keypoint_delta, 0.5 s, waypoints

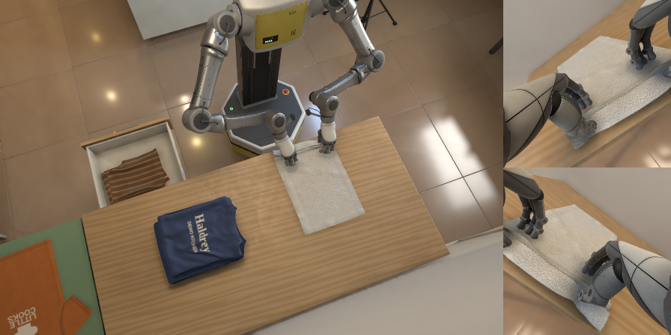R 184 1636 630, 9 100 0, 42 -4 -91, 36, tips 14 25 134, 24 75 136, 6 79 135, -12 74 132. L 337 1638 686, -7 100 -5, -25 3 97, 34, tips 15 -27 133, 25 -77 135, 7 -77 135, -12 -73 131. Base. Camera 2459, 0 94 33, 100 0 0

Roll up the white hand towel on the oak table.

R490498527513506456519478444t499495500i500505500m500500500r500507500 L489496527516507460520477440t498508501i500497500m500496500r500493500 B501500500
